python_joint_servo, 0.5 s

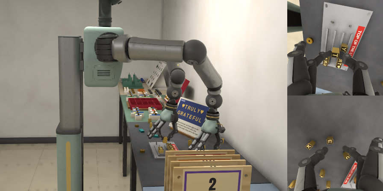R joints 93 27 -125 87 -61 4 -48, 541 -206 66, -4 -6 -100, -94 -32 5, 38, tips 0 -29 145, 23 97 134, 0 27 147, -23 98 133. L joints 83 3 -109 99 -71 -1 12, 359 -42 78, -16 0 -99, 98 11 -16, 15, tips 0 18 144, 23 -81 144, 0 -15 146, -23 -87 141. Torso joints 813. Base. Camera 52 -1687 611, 11 98 -19, 99 -11 2
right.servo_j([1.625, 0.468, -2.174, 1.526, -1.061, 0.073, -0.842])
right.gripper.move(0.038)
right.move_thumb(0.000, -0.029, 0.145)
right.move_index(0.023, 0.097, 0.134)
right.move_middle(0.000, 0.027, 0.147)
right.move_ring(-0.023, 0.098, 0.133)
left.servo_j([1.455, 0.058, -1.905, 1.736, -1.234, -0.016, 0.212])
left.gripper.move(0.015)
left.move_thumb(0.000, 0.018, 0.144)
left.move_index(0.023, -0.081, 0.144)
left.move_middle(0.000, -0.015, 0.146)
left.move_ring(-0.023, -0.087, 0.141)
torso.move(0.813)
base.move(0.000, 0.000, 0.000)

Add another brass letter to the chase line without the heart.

right.servo_j([1.604, 0.475, -2.184, 1.440, -1.015, 0.122, -0.945])
right.move_thumb(0.000, -0.030, 0.145)
right.move_index(0.023, 0.102, 0.129)
right.move_ring(-0.023, 0.102, 0.129)
left.servo_j([1.430, 0.021, -1.898, 1.774, -1.239, -0.038, 0.260])
left.gripper.move(0.000)
left.move_thumb(0.000, 0.007, 0.140)
left.move_index(0.023, -0.080, 0.144)
left.move_middle(0.000, 0.001, 0.140)
left.move_ring(-0.023, -0.088, 0.141)
